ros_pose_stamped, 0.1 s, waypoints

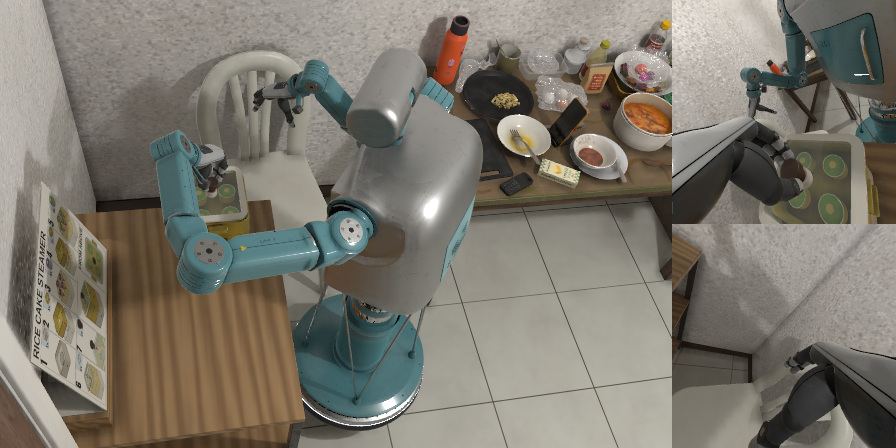R 480 -201 132, 0 0 -100, 100 0 0, 96, tips 15 -12 123, 21 106 124, 4 106 125. L 431 185 275, -1 1 -100, 6 100 1, 26, tips 15 -25 124, 24 -66 126, 7 -66 125. Base. Camera -186 1049 1624, 18 -55 -81, -88 -46 12
right_pose: {position: {x: 0.4800, y: -0.2005, z: 0.1322}, orientation: {x: 0.707, y: 0.707, z: -0.001, w: 0.000}}
right_gripper: {position: 0.0960}
right_thumb: {thumb_x: 0.0150, thumb_y: -0.0120, thumb_z: 0.1231}
right_index: {index_x: 0.0212, index_y: 0.1056, index_z: 0.1243}
right_middle: {middle_x: 0.0040, middle_y: 0.1063, middle_z: 0.1253}
left_pose: {position: {x: 0.4312, y: 0.1854, z: 0.2755}, orientation: {x: -0.032, y: -0.999, z: -0.003, w: 0.004}}
left_gripper: {position: 0.0255}
left_thumb: {thumb_x: 0.0152, thumb_y: -0.0252, thumb_z: 0.1242}
left_index: {index_x: 0.0238, index_y: -0.0657, index_z: 0.1255}
left_middle: {middle_x: 0.0067, middle_y: -0.0657, middle_z: 0.1251}
base: {forward: 0.0000, left: 0.0000, turn_left: 0.000}

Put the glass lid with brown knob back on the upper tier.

right_pose: {position: {x: 0.4797, y: -0.2006, z: 0.1323}, orientation: {x: 0.707, y: 0.707, z: 0.000, w: 0.000}}
left_pose: {position: {x: 0.4378, y: 0.1662, z: 0.2609}, orientation: {x: -0.035, y: -0.999, z: 0.002, w: 0.003}}
left_gripper: {position: 0.0114}
left_thumb: {thumb_x: 0.0172, thumb_y: -0.0435, thumb_z: 0.1192}
left_index: {index_x: 0.0229, index_y: -0.0559, index_z: 0.1232}
left_middle: {middle_x: 0.0060, middle_y: -0.0575, middle_z: 0.1220}
base: {forward: 0.0000, left: -0.0001, turn_left: 0.000}
